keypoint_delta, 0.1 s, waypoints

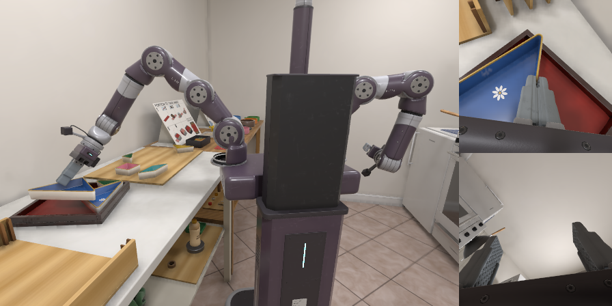R 660 293 1047, 37 8 93, -82 -44 36, 94. L -519 292 707, -48 70 -53, -68 9 73, 3. Base. Camera 382, 0 27 96, 100 0 0

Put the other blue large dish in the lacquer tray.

R500500501500501499501501499 L489503473515498483512499492 B500500500
